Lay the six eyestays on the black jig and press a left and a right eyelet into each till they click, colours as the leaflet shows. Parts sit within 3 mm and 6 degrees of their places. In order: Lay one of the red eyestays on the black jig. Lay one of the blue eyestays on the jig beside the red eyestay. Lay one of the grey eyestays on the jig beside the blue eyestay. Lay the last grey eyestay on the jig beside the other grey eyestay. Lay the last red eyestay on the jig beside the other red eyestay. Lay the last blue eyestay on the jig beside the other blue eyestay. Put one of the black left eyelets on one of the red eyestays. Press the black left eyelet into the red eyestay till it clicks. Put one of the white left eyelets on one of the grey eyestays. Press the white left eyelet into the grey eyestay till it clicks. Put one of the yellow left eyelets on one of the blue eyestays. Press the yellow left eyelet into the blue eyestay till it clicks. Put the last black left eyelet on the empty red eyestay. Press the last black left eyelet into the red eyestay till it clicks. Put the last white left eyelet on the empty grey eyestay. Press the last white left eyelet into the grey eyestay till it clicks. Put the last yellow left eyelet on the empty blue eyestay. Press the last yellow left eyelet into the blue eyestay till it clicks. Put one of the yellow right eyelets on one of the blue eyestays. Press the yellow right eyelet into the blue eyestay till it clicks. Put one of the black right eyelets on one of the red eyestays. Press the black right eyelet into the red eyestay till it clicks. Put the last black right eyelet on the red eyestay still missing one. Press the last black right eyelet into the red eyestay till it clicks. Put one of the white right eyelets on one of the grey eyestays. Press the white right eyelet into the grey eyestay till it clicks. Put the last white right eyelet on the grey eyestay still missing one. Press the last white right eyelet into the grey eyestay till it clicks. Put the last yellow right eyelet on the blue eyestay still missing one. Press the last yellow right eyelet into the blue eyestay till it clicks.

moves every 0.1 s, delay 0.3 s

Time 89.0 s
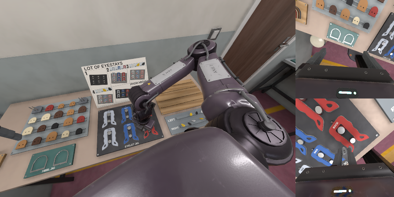C553 R491650302501600500588499453015e548554339 L372596268500600500585500552110e391509196 E469553

R451499481
R451500480e451493479
R451501481e452490474
R453503482
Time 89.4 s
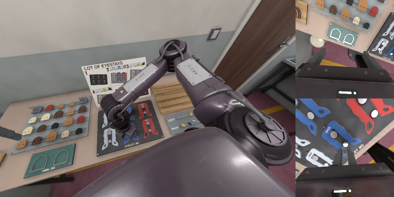C553 R469650293501600500588499453015e522553335 L372596268500600500585500552110e391509196 E469553

R461508484
R470511488
R483513494
R494512498
